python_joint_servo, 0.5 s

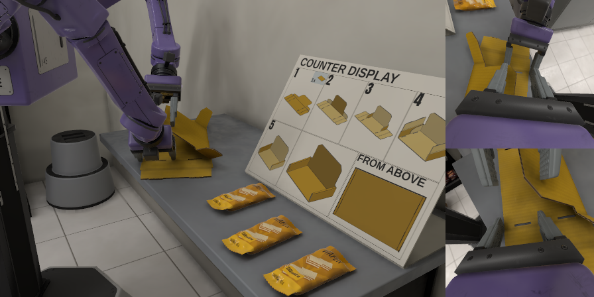R joints 123 37 18 120 32 -26 51, 391 -102 20, -2 74 -67, 100 5 3, 72. L joints 125 18 41 117 27 -13 86, 400 -67 100, -1 -73 -68, -100 -6 7, 50. Torso joints 711. Base. Camera 545 -1030 386, 1 94 -35, 100 -1 0
right.servo_j([2.152, 0.654, 0.313, 2.089, 0.560, -0.453, 0.883])
right.gripper.move(0.072)
left.servo_j([2.177, 0.308, 0.707, 2.035, 0.465, -0.224, 1.495])
left.gripper.move(0.050)
torso.move(0.711)
base.move(0.000, 0.000, 0.000)

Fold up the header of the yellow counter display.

right.servo_j([2.177, 0.676, 0.308, 2.115, 0.563, -0.400, 0.872])
right.gripper.move(0.086)
left.servo_j([2.263, 0.222, 0.616, 1.703, 0.553, -0.616, 1.727])
left.gripper.move(0.055)
